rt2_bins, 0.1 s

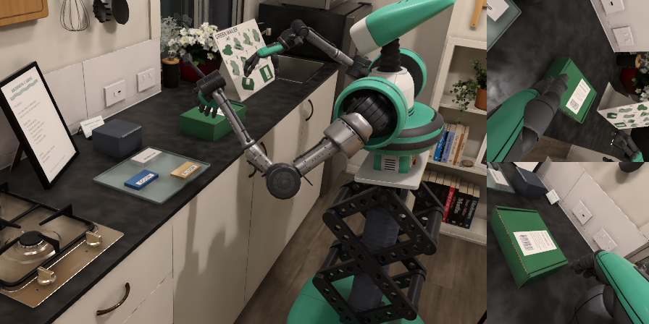R 534 -165 1070, 12 8 -99, 84 52 14, 96, tips 15 -13 123, 21 104 125, 4 106 125, -13 107 121, -28 102 103. L 529 186 1130, 1 -100 0, -59 -1 81, 30, tips 55 -104 74, 27 -143 97, 4 -153 102, -17 -144 98, -40 -123 85. Base. Camera -162 1501 1631, 36 -81 -46, -90 -44 6

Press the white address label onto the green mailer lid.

1 128 128 128 128 128 128 0 128 128 128 128 128 128 128 128 128 128 128 128 128 128 128 128 128 128 128 128 128 177 128 128 128 128 128 128 128 128 128 128 128 128 128 128 128 128 128 128
